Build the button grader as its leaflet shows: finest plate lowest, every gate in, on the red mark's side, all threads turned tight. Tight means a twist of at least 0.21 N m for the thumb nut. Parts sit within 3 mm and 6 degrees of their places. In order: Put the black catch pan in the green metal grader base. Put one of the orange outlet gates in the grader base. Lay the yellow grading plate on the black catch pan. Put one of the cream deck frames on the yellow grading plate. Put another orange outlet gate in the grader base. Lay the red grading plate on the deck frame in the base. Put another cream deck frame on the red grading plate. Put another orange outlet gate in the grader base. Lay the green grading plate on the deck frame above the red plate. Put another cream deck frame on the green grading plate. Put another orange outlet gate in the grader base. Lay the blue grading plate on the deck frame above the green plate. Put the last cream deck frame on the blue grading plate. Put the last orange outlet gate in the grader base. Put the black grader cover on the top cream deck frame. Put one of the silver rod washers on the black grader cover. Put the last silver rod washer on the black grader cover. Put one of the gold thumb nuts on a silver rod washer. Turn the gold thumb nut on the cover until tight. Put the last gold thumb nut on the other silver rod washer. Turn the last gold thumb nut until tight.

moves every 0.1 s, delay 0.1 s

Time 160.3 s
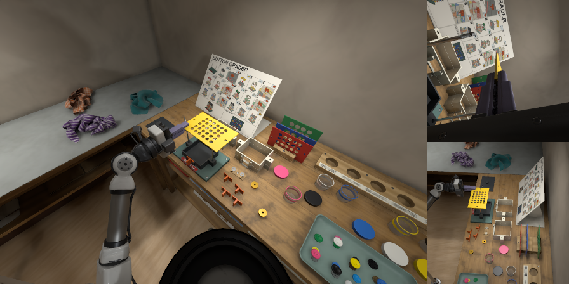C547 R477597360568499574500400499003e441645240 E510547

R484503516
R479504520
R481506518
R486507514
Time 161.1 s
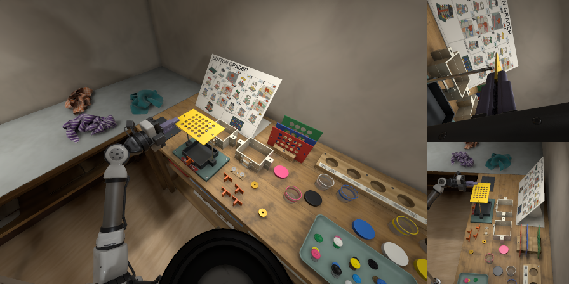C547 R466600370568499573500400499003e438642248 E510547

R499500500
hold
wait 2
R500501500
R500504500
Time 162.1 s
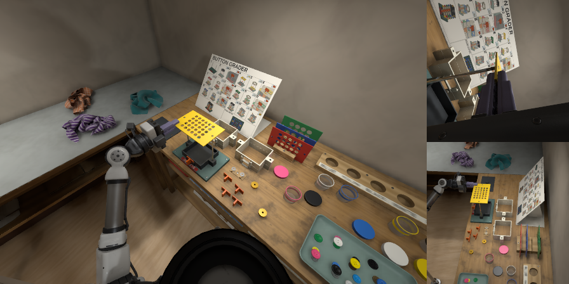C547 R466603370568498574499400499003e439643247 E510547

hold
hold
R501506500
R501514500
R500527500
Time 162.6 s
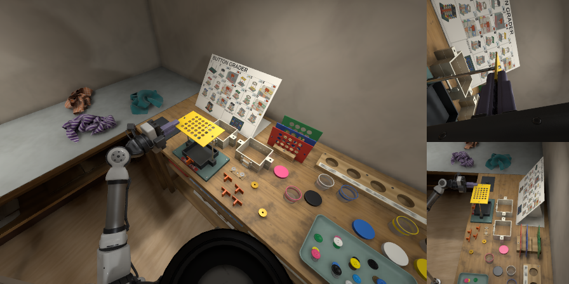C547 R466605370568498574499400499003e441645247 E510547

R499537500
R500542500
R500544500
R500545500
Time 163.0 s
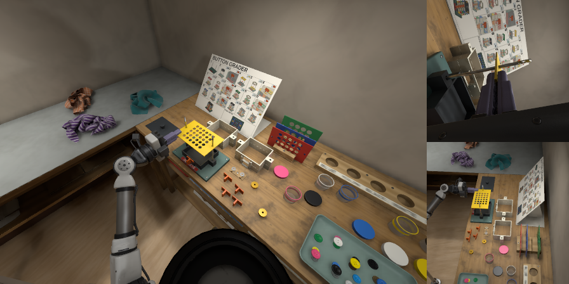C547 R466620370568498574499400499003e450652245 E510547

R500543500
R500533500
R500522500499500501500
R500511500
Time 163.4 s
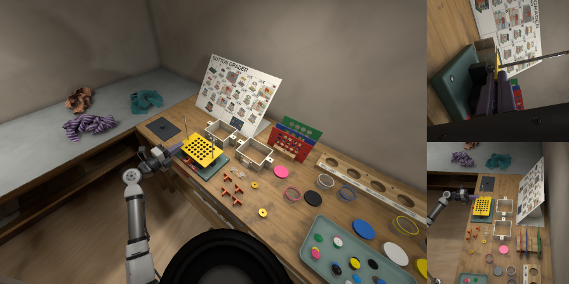C547 R466635370568498574499400499003e455656244 E510547

hold
hold
R500501500500500500512
hold
hold
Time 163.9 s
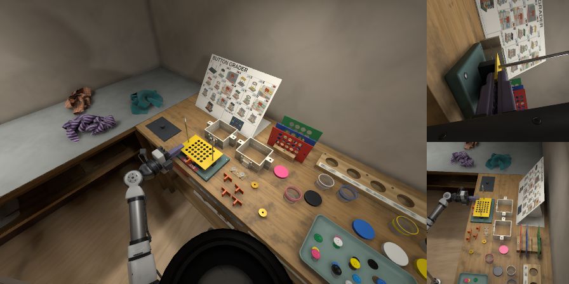C547 R466637371567499574499400499003e456657244 E510547

hold
hold
hold
hold
hold
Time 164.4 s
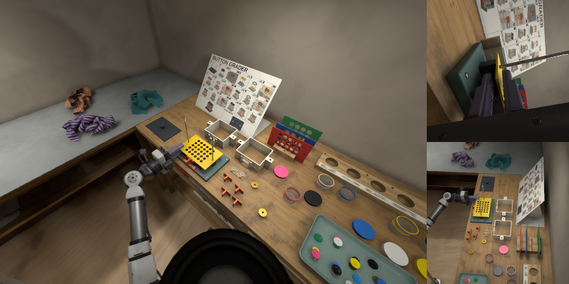C547 R466638370567499574499400499015e456657244 E510547

R496499495
R491498490499500501513
R486491486497500503500
R485480485493500506500e483488492
R490464489487500512500e462471496
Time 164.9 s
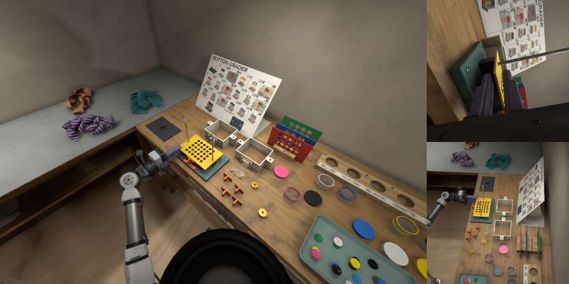C547 R462635366567503574502400502015e453654241 E510547

R496451496482500516500
R500450505480501519500
R503457514480501519500
R506470527480500519500
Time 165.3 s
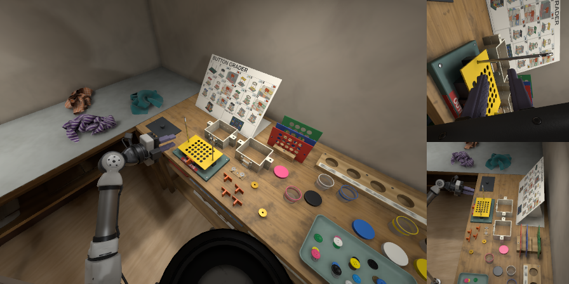C547 R460617366563537568526407527028e427628246 E510547

R508482537480499519500
R513494545480500519500
R520501547480500519500
R530505540480500519500
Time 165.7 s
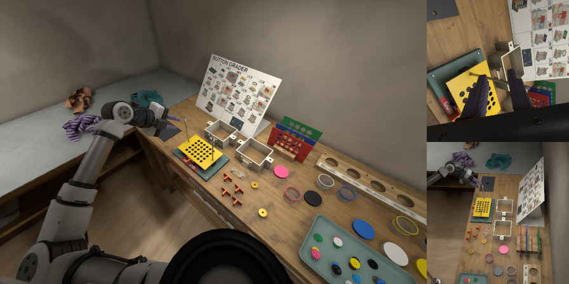C547 R465610382549571551548429552028e419596273 E510547

R538505528480499520500
R548504516480499520500
R553505507480500520500
R544518501480500519500
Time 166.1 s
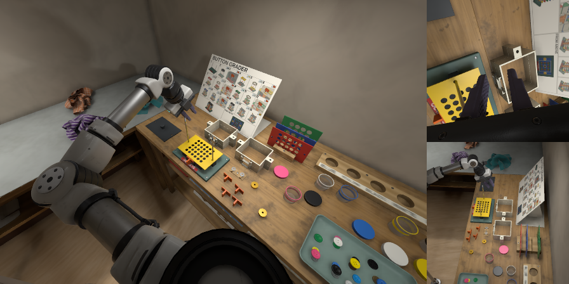C547 R483612392526593526563463568028e431574301 E510547

R530530499481500518500
R514535498486500513500
R504531498492500508500
R498523498497500504500
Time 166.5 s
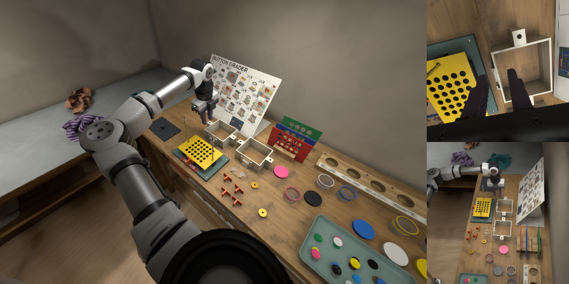C547 R494624392504600503568495573028e444572315 E510547

R499514499498500502500
R500507500
hold
hold
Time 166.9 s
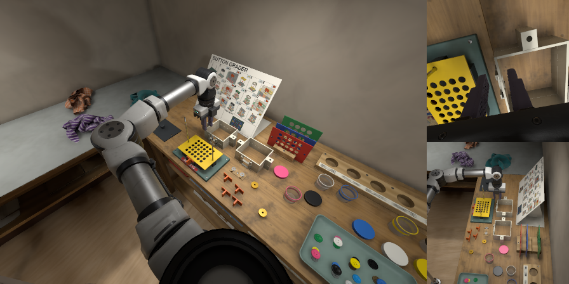C547 R494630392501600500568499573028e445573316 E510547

R500500500
hold
hold
R500506500
R500512500
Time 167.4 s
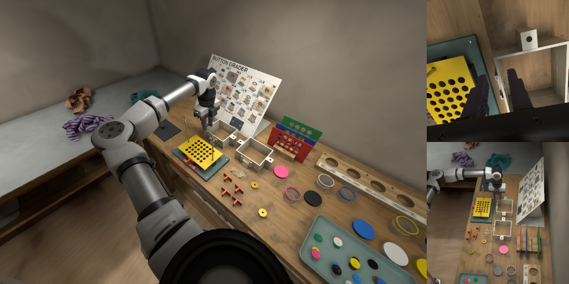C547 R494630392501600500568499573028e445574316 E510547

R500518500
R499520501
R499520500
R500517500
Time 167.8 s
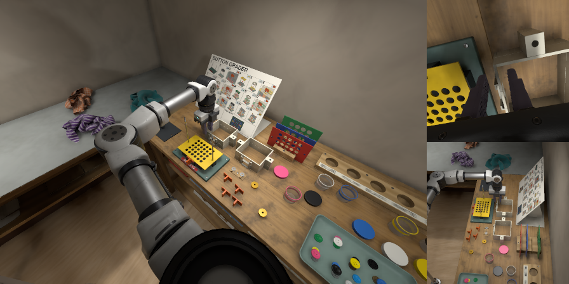C547 R493638392501600500568499573028e445577316 E510547

R500510500
hold
hold
R500500500500500500472
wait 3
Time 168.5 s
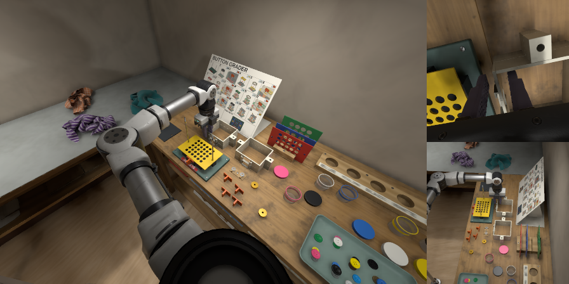C547 R494641392501600500568499573028e445579316 E510547

hold
hold
hold
hold
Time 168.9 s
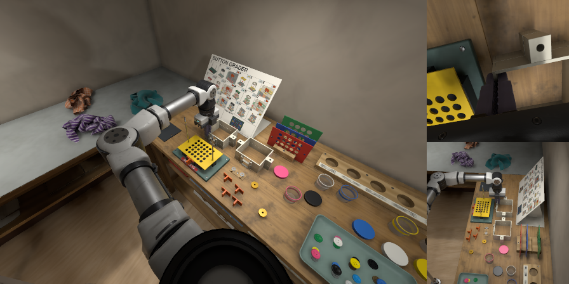C547 R494641392501600500568499573003e445579316 E510547

R500489500
R500476500e500493500
R500460500e500484499
R500449499
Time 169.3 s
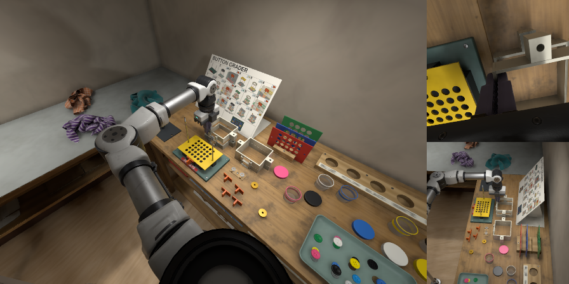C547 R493633392501600500568499573003e445576316 E510547

R497443496
R493444491
R485451480
R478458470
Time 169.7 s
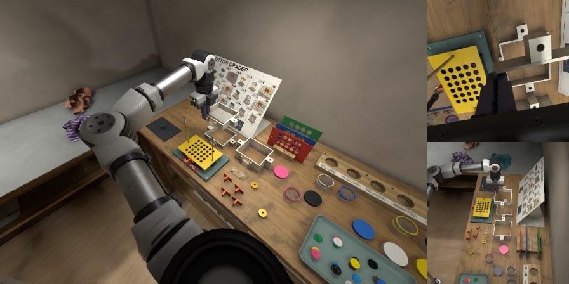C547 R491612389501600500568499573003e444566314 E510547

R472463463
R469465460e473478460
R468467458e475474455
R470472460e479478457
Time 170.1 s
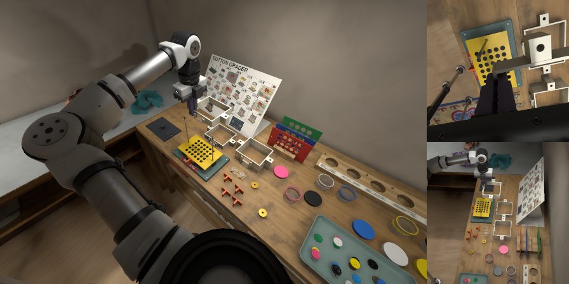C547 R480596374501600501568499573003e434557300 E510547

R480487473
R491503488
R497510496
R498507498
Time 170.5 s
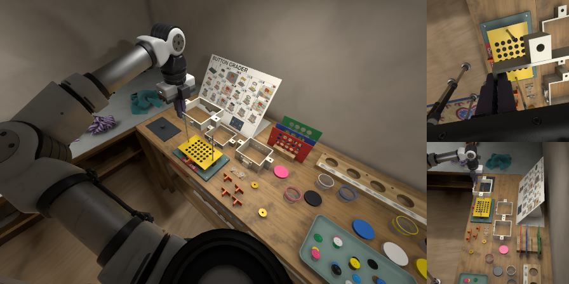C547 R473592364501600500568499573003e428552288 E510547

R499503499
hold
hold
hold
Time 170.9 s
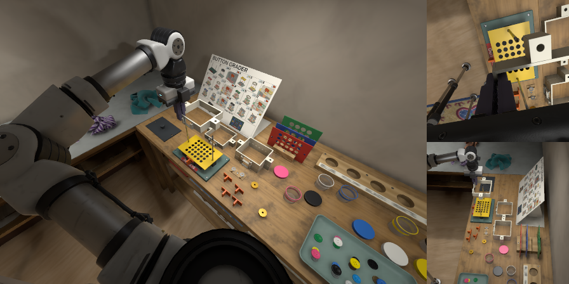C547 R472594364501600500568499573003e427553288 E510547

hold
R496505496
R493510493
R493512493
R496511496
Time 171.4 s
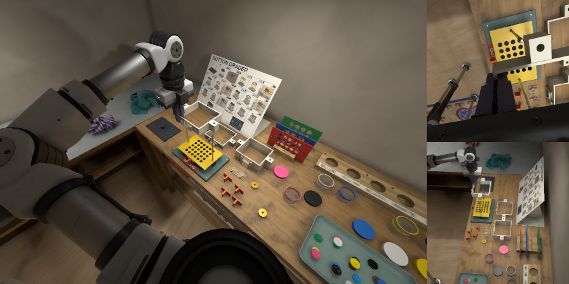C547 R471596362501600500568499573003e426554286 E510547

R498509498
R500506498
R500503499
hold
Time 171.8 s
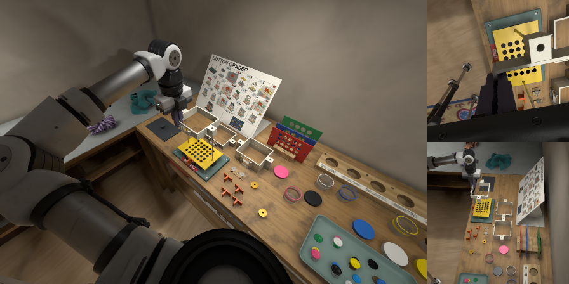C547 R470600361501600500568499573003e424556284 E510547

hold
hold
R500501500
R500503500
R500505500
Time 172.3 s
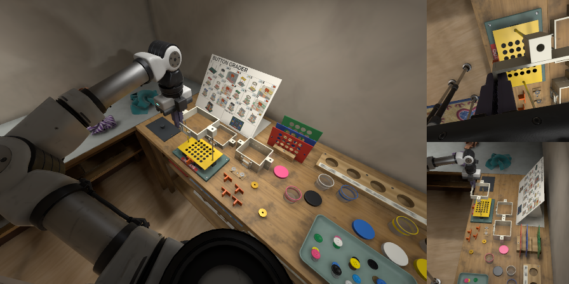C547 R470600361501600500568499573003e424556284 E510547

R500506500
R500505500
hold
hold
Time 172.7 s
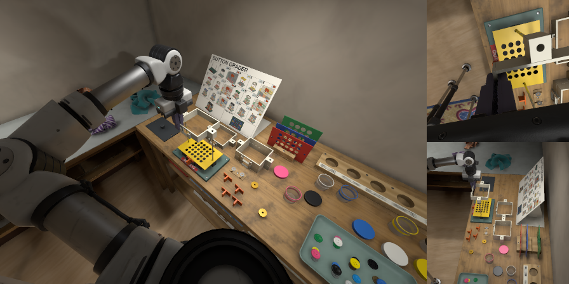C547 R470602361501600500568499573003e424557284 E510547

hold
R500506500
R500513500
R500525500
R500535500501501499500
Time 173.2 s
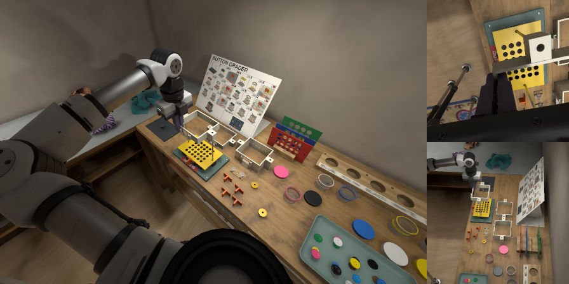C547 R470606361501600500568499573003e423560284 E510547

R500542500
R500544500
R500544500
R500542500e498524502
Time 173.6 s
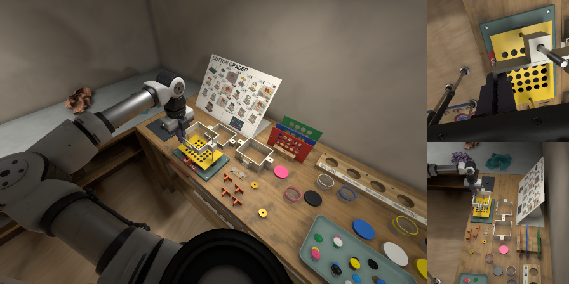C547 R470624361502600501569498573003e421568284 E510547

R501532500
R501520500
R500509500
hold
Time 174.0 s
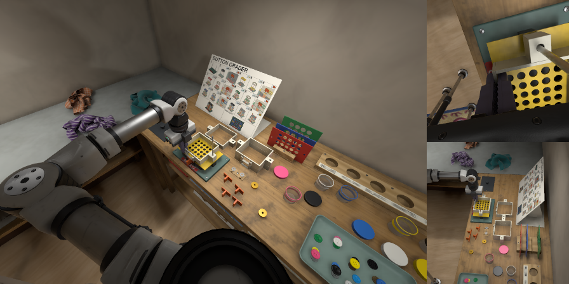C547 R470636361502600501569498572003e421574284 E510547

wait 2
R500499500500500500515
hold
R500500500
hold
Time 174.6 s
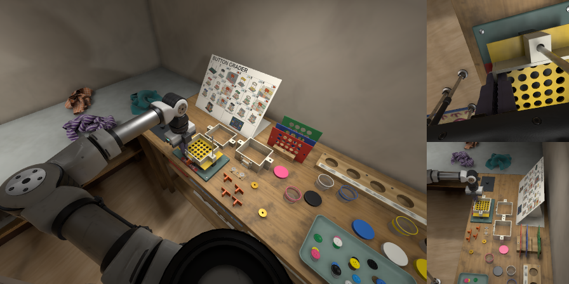C547 R470636361501600501569498572005e421574284 E510547

hold
hold
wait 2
R500489500
R502479497500502500524
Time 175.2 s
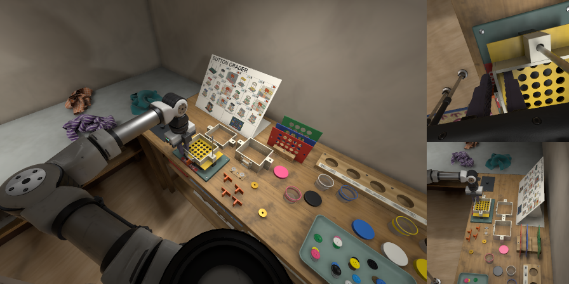C547 R470636361502600501569498572018e421574284 E510547

R509480482500512500500
R518488464500524500500
R524495452500532500500
R528498448500536500500
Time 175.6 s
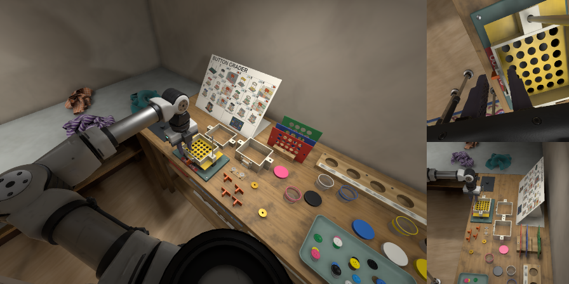C547 R475629351502600501584498555042e419571278 E510547

R532499450500538500500
R537499455499538500500e499505498
R543498462499538500500
R548497469499539500500
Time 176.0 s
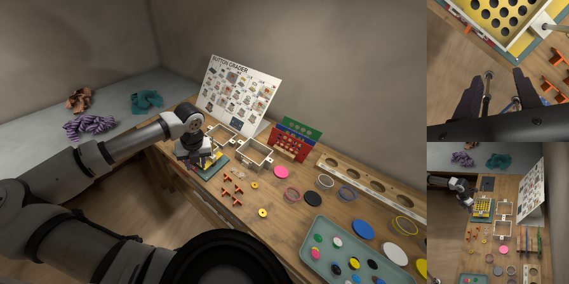C547 R489628332501600501600499504042e418572276 E510547

R553495477500539500500
R556494484500538500500
R555495490500536500500
R548497495499532500500
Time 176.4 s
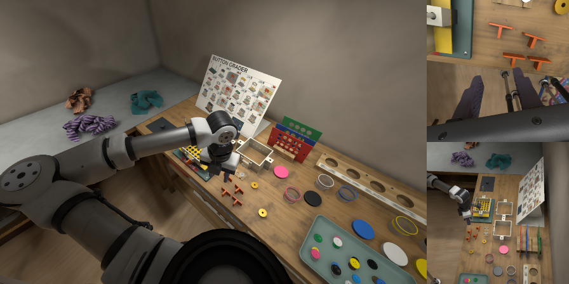C547 R511626323501600501587500451042e427570295 E510547

R527502504499523499500
R504508514500514499500
R485513522500506499500
R476515525500502500500e488516486
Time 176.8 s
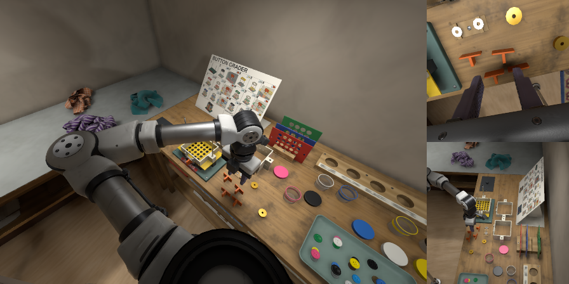C547 R519628326501600500568499427042e431572301 E510547

R480517520e491514489
R489518511
R495514505
R497509502
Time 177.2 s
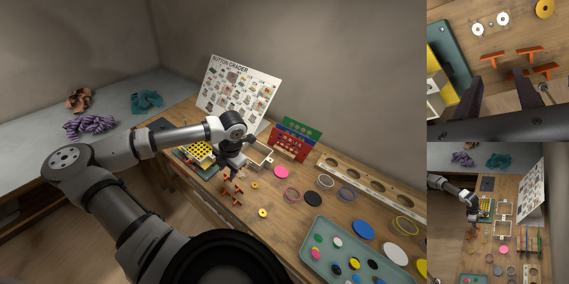C547 R513634332501600500568499426042e429576298 E510547

R498504501
hold
hold
hold
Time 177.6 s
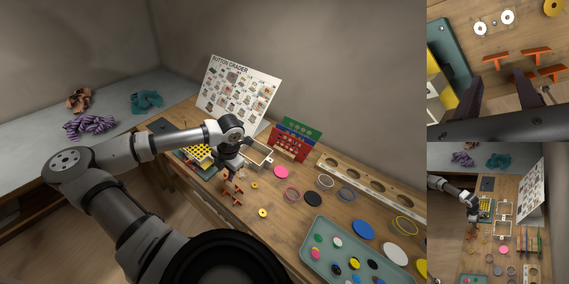C547 R512636333501600500568500427042e428577298 E510547

R500506500500500500484
R501512500500499500500
R501518500
R500521501
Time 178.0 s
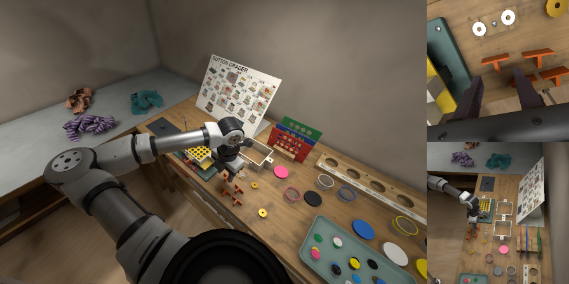C547 R512641333501600500569499427033e428579298 E510547

R500520500
R500517500
R500510500
hold
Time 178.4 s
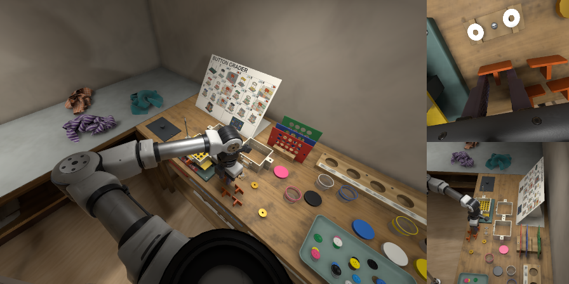C547 R512648333501600500569499427026e429582298 E510547

hold
R500500500500500500474
R500500500
hold
hold
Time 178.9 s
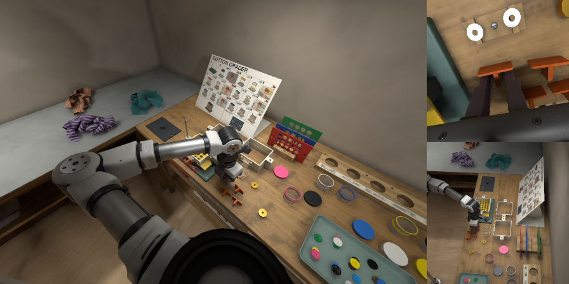C547 R512648333501600500569499427006e429582298 E510547

hold
hold
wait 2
R505488502
R513476504
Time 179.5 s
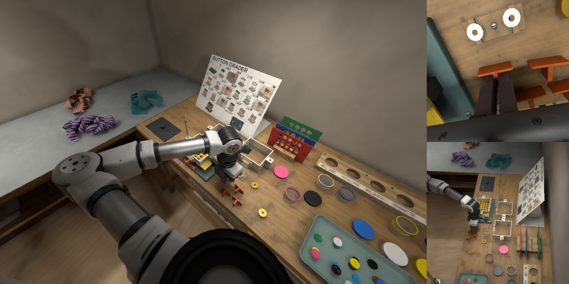C547 R513646333501600500569499427005e429582299 E510547

R528472508
R540473510
R531468503500499500500
R512462494e508485507
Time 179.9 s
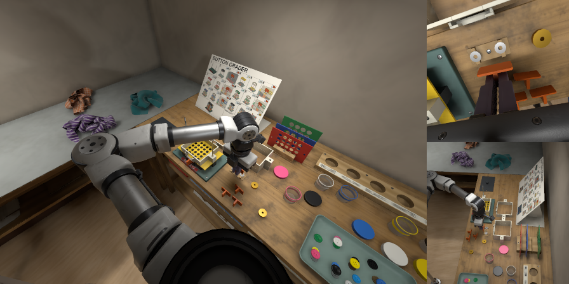C547 R525634336501600500569500427005e438575310 E510547

R488460485
R470465482500499499500
R454477485500498500500
R445489490
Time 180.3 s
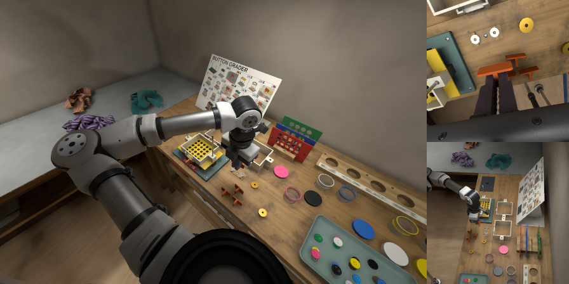C547 R515619330502600501570500429005e430570299 E510547

R442498501499499500500
R443502511499499500500
R446504524
R450505535500498501500e492511483
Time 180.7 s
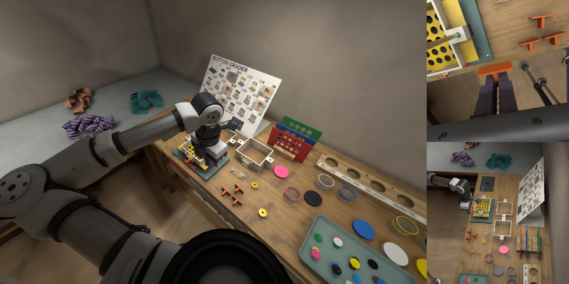C547 R492619334502600501571499430005e419573280 E510547

R452506541
R456508540
R470511528501499501500
R486514514
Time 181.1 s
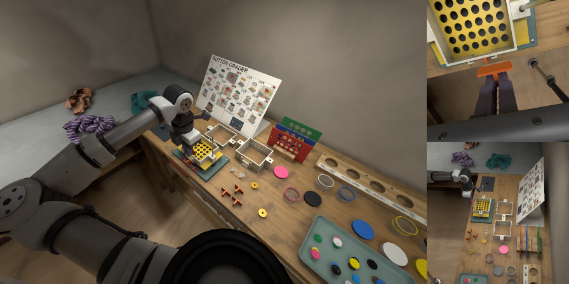C547 R475622348502600500572499431005e419577278 E510547

R495513505
R498509502
R499504502
hold
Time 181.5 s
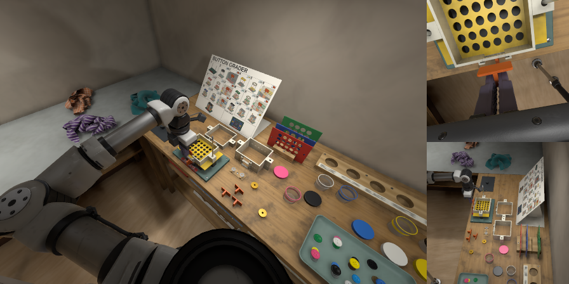C547 R473627350501600501573500431005e419579278 E510547

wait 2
R500501500
R500503500
R500505500
R501506500499500500500
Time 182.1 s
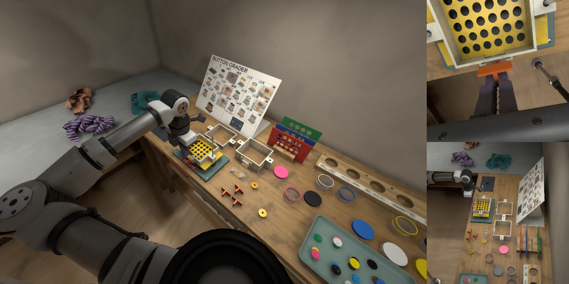C547 R473628350501600501573500431005e419580278 E510547

R501506500
R500505501
R500505501
R500505501
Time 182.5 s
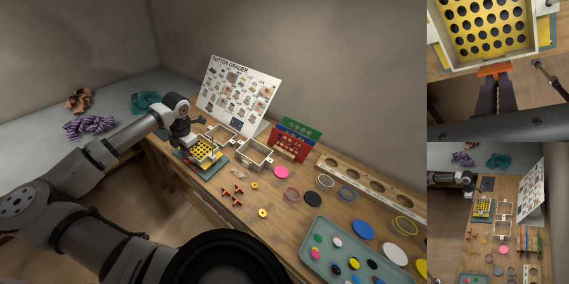C547 R473630350501600500573499431005e419580279 E510547

R501505500
R500505500
R500505500
R500506500
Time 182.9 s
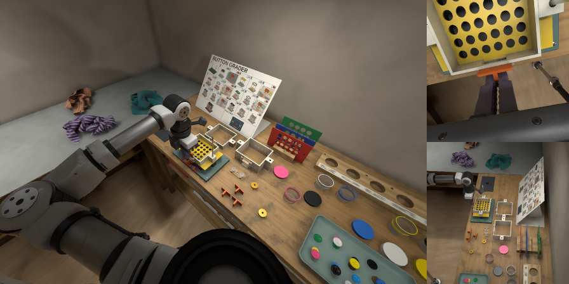C547 R473632351501600500573500431005e419582279 E510547

R500506500
R500505500
R500505500
R500505500
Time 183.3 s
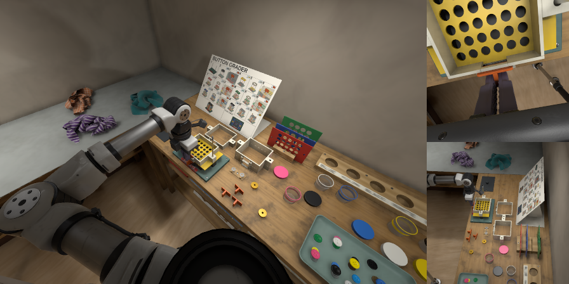C547 R473635351501600500573499431005e419583279 E510547

R500504500
hold
hold
R500501500500500500510
hold
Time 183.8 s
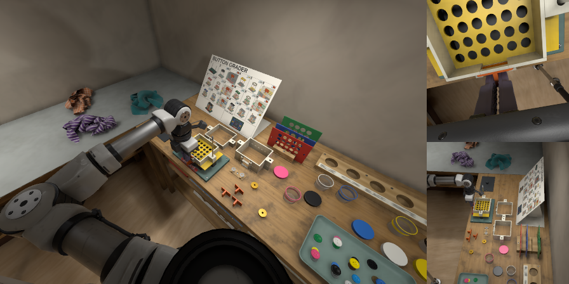C547 R473636351501600501573500431005e419583279 E510547

hold
hold
hold
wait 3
R500488499500501500500
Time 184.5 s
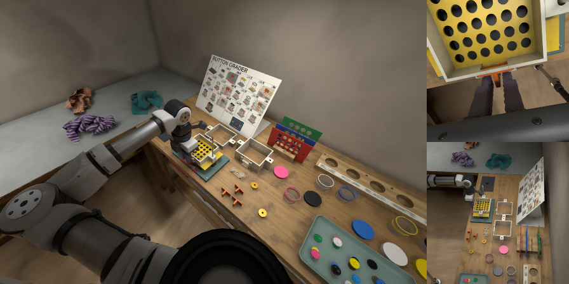C547 R473636351501600501573500431015e419583279 E510547

R498475497500502500507
R490465487500508500500
R485463478500514500500
R501470478500517500500
